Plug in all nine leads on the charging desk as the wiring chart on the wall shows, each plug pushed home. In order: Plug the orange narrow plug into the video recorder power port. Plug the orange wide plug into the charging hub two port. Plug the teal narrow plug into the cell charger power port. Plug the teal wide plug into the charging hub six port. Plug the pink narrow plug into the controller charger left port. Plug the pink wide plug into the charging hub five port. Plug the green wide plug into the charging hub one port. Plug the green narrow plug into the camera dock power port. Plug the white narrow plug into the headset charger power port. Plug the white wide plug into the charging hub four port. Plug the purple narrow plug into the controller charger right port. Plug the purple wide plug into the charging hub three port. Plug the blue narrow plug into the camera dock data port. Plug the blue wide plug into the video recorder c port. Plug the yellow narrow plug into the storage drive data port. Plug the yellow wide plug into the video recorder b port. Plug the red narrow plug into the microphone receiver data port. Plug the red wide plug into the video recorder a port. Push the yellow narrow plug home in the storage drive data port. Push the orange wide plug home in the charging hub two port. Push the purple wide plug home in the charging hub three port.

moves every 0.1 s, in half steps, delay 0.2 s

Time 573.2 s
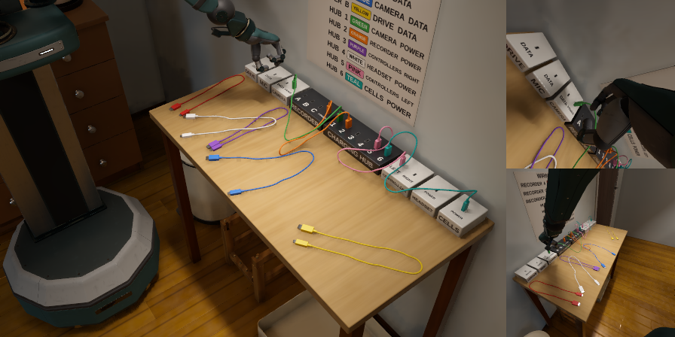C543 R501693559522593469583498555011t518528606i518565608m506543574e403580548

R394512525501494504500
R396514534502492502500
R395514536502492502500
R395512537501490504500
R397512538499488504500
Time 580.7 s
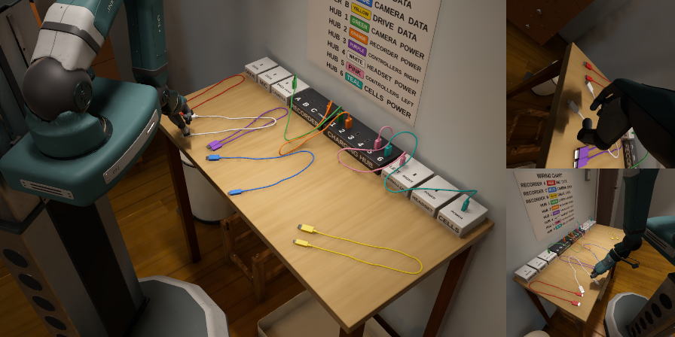C543 R446713522534594501496501600010t518529606i518565608m506543574e436575502

hold
R496518514500502503500
R494536524500504506500
R496540520500502506500
R498530510
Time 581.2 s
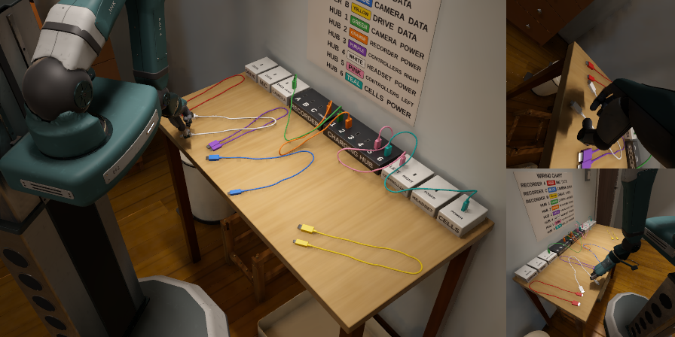C543 R445716524533594501497500600010t518529606i518565608m506543574e436579504

R497520503
R499512501
R500508500
hold
R499504499500500500500i500501501
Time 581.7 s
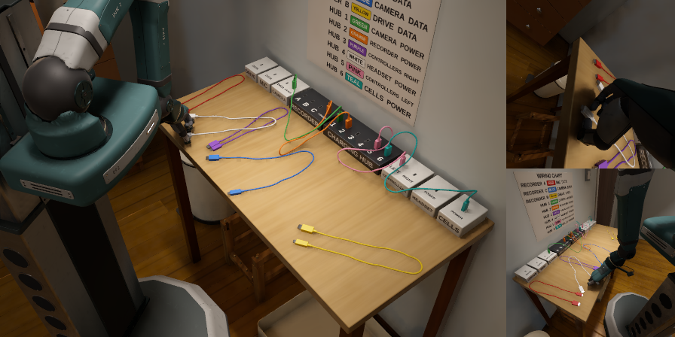C543 R445722527531595501497500600009t518529606i518564607m506543574e436584507

Rt500499501i500501502
Rt500504501i500497502
R501504499i500496501
hold
Rt501503500i501495501
hold
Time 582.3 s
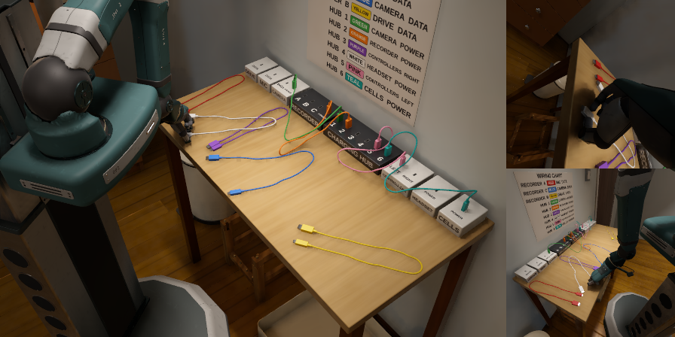C543 R444722527531595501498500600005t517533606i518562607m506543574e436584507

Ri500496501
Rt500498499i500499500
Rt500501499i500498499m500501498
Rt501503498i501496498m500500497
Rt501504498m500500497
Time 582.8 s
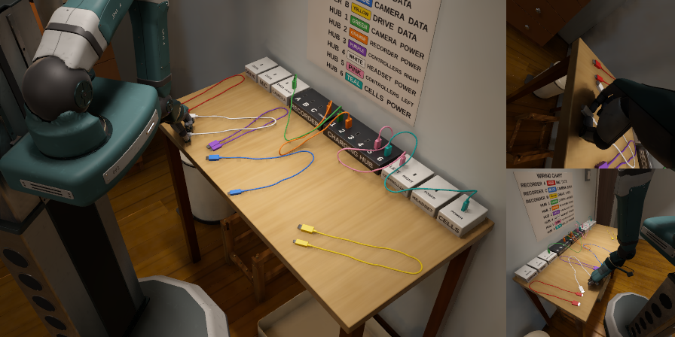C543 R444722527531595501498500600003t517533606i518559607m506543574e436584507

Rt501504498i501495499m500500497
Rt500504499m500500497
Rm500500497
Rm500500497
Ri501495498m500500497
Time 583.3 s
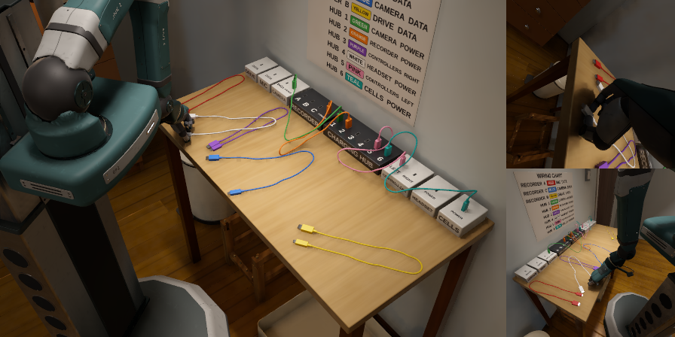C543 R445722527531595501498499600002t518534606i519559607m506543569e436584507

Rm500500497
R502504496499502501500
R502504496500512508500m500500497
R502504496500522518500
R502504496502528523500
R503504497502530523500m500502499
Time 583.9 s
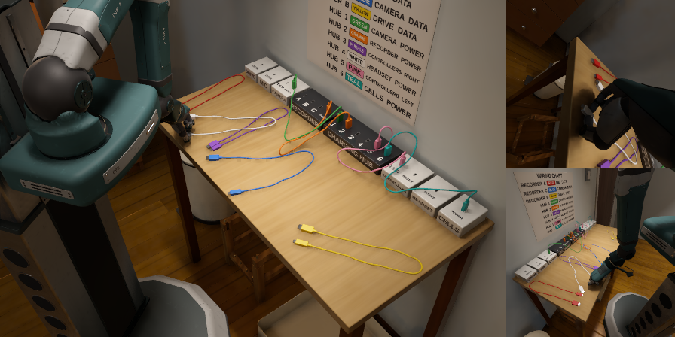C543 R444723527525597499506499600002t518534606i519559607m506544564e437583506

R503504497503530521500
R503504497503530521500
R502504496506532522500
R502504496507532520500
R502504496509530519500
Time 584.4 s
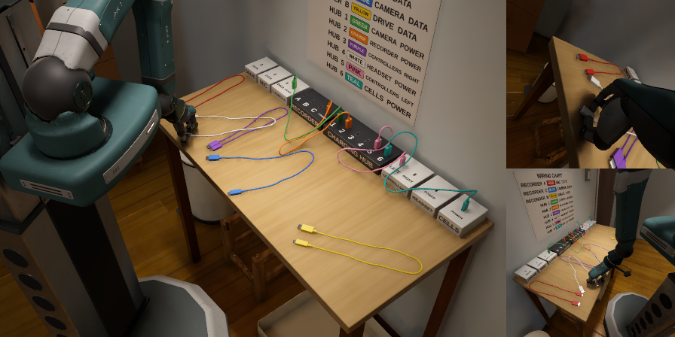C543 R444723527504600499533500594003t518534606i519558607m506545563e438582505

R502504496509530519500
R500504497510532520500
R500504497512532519500
R500504497513530518500
R500504497513530518500
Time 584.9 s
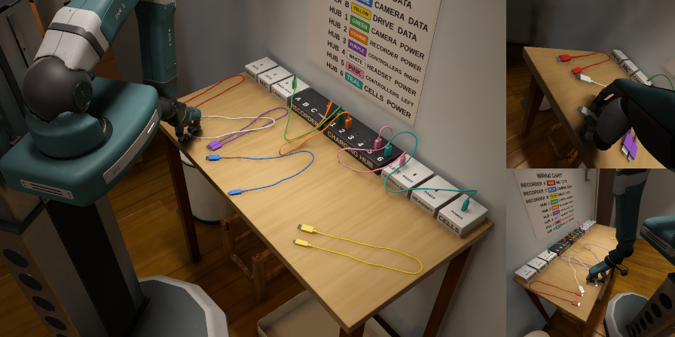C543 R443723527488599509558500581003t517534605i519559607m506545563e440584505

R500504497516530518500
R500504497517528517500
R500504497520528517500
R500504497520528517500
R500504497522526515500
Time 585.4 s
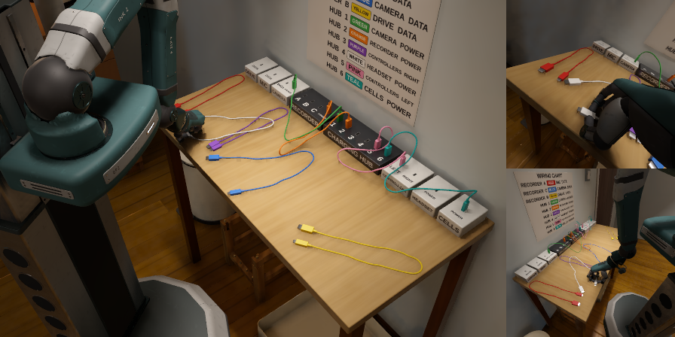C543 R443723527477593529577500563003t517534605i519559607m506545563e442589506

R500506497525524516500
R499506499526524514500
R500506497527522516500
R500506497529522514500
R500506497530520513500
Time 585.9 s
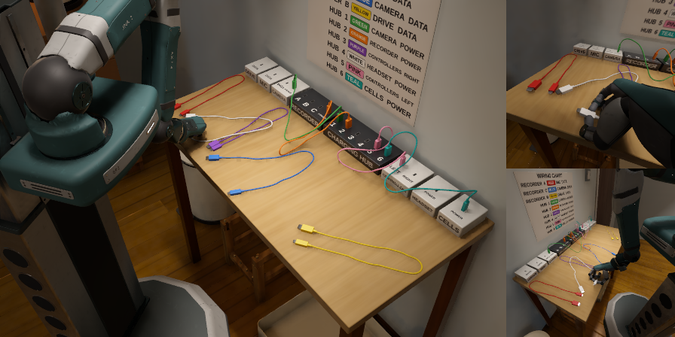C543 R443723528474580553589500545003t518535605i519559607m506545563e443598509

R501506499530518513500
R500506500529516512500
R500504500519510507500
R500506500508504503500
hold
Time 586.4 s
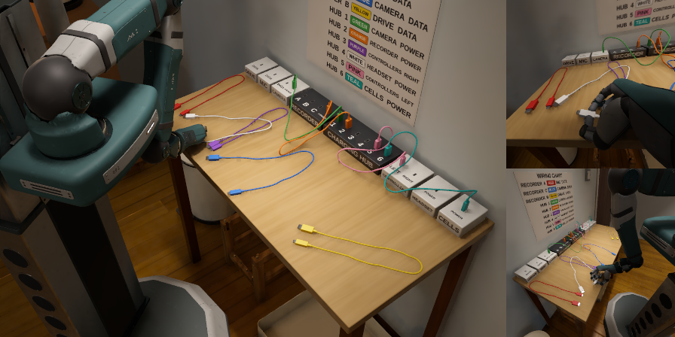C543 R443722528475562574595500532003t518534606i519558607m506545563e444611510

hold
hold
hold
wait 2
R497504500490496498500t500503499i500496498
R497504500479490495500t500501500i500499500
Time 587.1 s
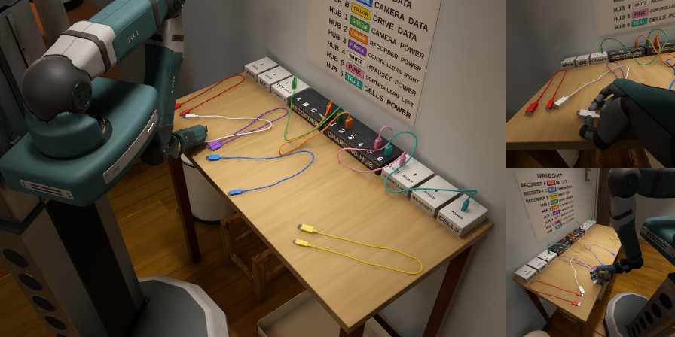C543 R443722528476562575595499532002t518534606i519558607m506545562e445611510

R496502501475488493500t500499500i500501500m500500499
R496502501475486493500t499499500m500500499
R497502500485490495500i500501500
R497502500
hold
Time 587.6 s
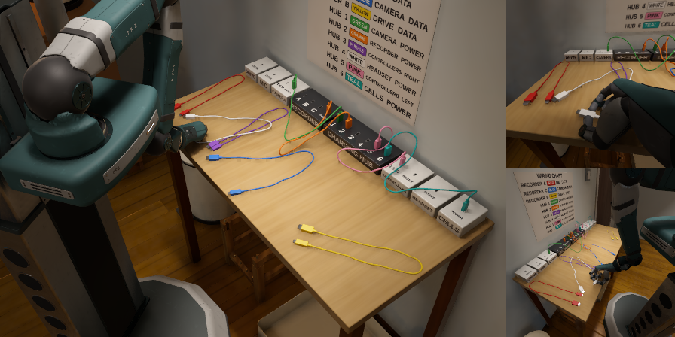C543 R443723528474576560592500540004t519533605i519559607m506545561e444602509

hold
Ri499501501m500498513
Rt500502500i500498500m500498512
R500504500t500504499i500496499m500499506
Rt500505499m500500497
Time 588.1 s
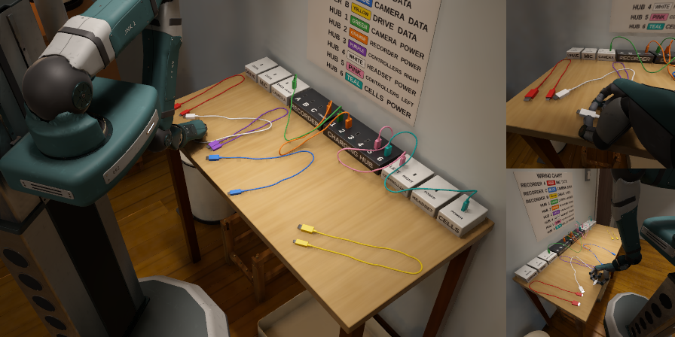C543 R443723528474576559591500541003t518534605i519560607m506543568e444601509

Ri501496499m500500497
Rm500500497
Rm500500497
Rt500505498i500495498
Rm500500497
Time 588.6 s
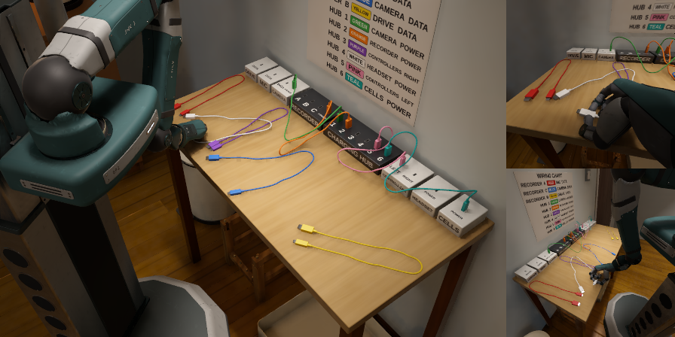C543 R443723528474576559591500541001t519535605i519559607m506543568e444601509

R499504499510506505500
R499504499519512510500
R499506499525514510500m500501498
R499506499525512510500
R499504499517508507500
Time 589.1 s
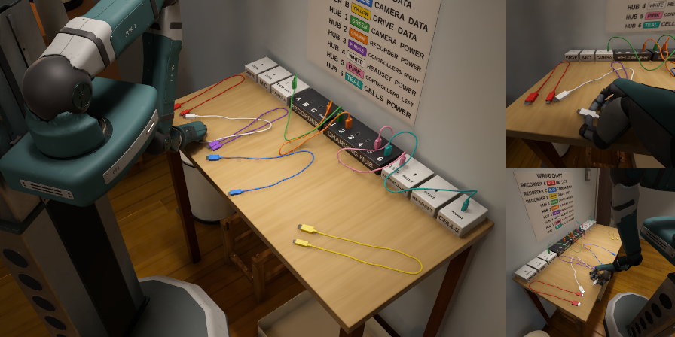C543 R443722528474569567593500536001t518535606i518559607m506543564e444608510

hold
hold
Rt500506497i501494497m500501500
Rt501512494i502489494m500500501
R499498499t501516491i503486491
